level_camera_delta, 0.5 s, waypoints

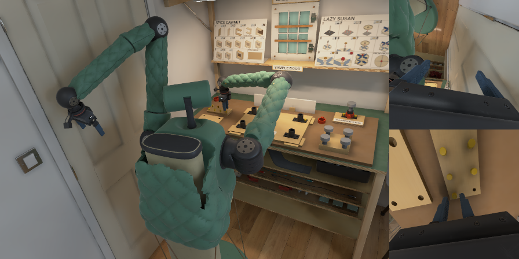R 108 917 1782, 0 100 0, 54 0 84, 27. L -555 565 1051, 3 94 34, -86 -15 48, 110. Base. Camera 991, -7 51 86, 99 14 0

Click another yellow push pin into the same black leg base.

R502500499 L500500500 B500500500
